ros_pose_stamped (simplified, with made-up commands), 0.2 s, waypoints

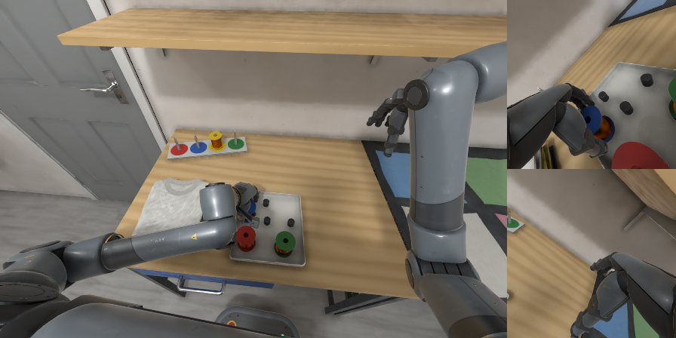R 556 -252 1092, 0 0 -100, 100 0 0, 96, tips 17 -13 122, 29 106 123, 6 107 125, -18 107 121. L 435 77 850, 1 -1 -100, -96 26 -1, 69, tips 17 -4 123, 27 -89 125, 6 -90 124, -13 -40 66. Base. Head 9 49. Camera 128 12 1402, 65 10 -75, 15 -99 0
right_pose: {position: {x: 0.5561, y: -0.2522, z: 1.0924}, orientation: {x: -0.707, y: -0.707, z: 0.000, w: 0.000}}
right_gripper: {position: 0.0960}
right_thumb: {thumb_x: 0.0168, thumb_y: -0.0127, thumb_z: 0.1219}
right_index: {index_x: 0.0291, index_y: 0.1060, index_z: 0.1235}
right_middle: {middle_x: 0.0056, middle_y: 0.1070, middle_z: 0.1246}
right_ring: {ring_x: -0.0180, ring_y: 0.1068, ring_z: 0.1211}
left_pose: {position: {x: 0.4346, y: 0.0771, z: 0.8500}, orientation: {x: -0.607, y: 0.795, z: -0.005, w: 0.001}}
left_gripper: {position: 0.0689}
left_thumb: {thumb_x: 0.0170, thumb_y: -0.0042, thumb_z: 0.1234}
left_index: {index_x: 0.0274, index_y: -0.0893, index_z: 0.1247}
left_middle: {middle_x: 0.0056, middle_y: -0.0899, middle_z: 0.1242}
left_ring: {ring_x: -0.0131, ring_y: -0.0405, ring_z: 0.0665}
base: {forward: 0.0000, left: 0.0000, turn_left: 0.000}
head: {pan: 0.150, tilt: 0.851}

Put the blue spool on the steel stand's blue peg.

right_pose: {position: {x: 0.5561, y: -0.2523, z: 1.0924}, orientation: {x: -0.707, y: -0.707, z: 0.000, w: 0.000}}
left_pose: {position: {x: 0.4345, y: 0.0773, z: 0.8500}, orientation: {x: -0.607, y: 0.795, z: -0.005, w: 0.001}}
left_gripper: {position: 0.0512}
left_thumb: {thumb_x: 0.0170, thumb_y: -0.0154, thumb_z: 0.1234}
left_index: {index_x: 0.0264, index_y: -0.0791, index_z: 0.1247}
left_middle: {middle_x: 0.0056, middle_y: -0.0792, middle_z: 0.1242}
left_ring: {ring_x: -0.0132, ring_y: -0.0405, ring_z: 0.0665}
base: {forward: 0.0002, left: 0.0000, turn_left: 0.000}
head: {pan: 0.153, tilt: 0.851}
